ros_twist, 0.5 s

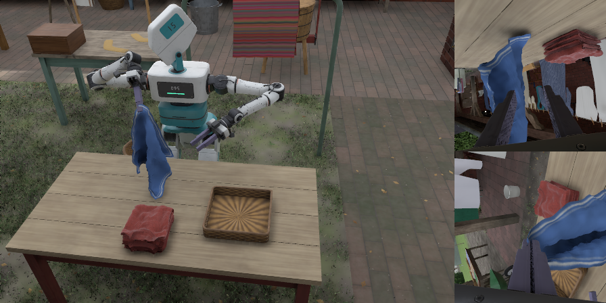R 568 -35 1227, 75 30 -59, -62 0 -79, 2. L 483 180 984, 67 -68 -31, 71 70 0, 45. Base. Camera 1974 600 2106, -79 -14 -60, -15 99 -3

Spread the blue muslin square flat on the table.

right_twist: {linear: {x: 0.000, y: 0.000, z: 0.000}, angular: {x: 0.00, y: 0.00, z: 0.00}}
right_gripper: {position: 0.000}
left_twist: {linear: {x: -0.007, y: -0.027, z: -0.040}, angular: {x: -0.10, y: -0.02, z: -0.29}}
left_gripper: {position: 0.042}
cmd_vel: {linear: {x: 0.000, y: 0.000}, angular: {z: 0.000}}
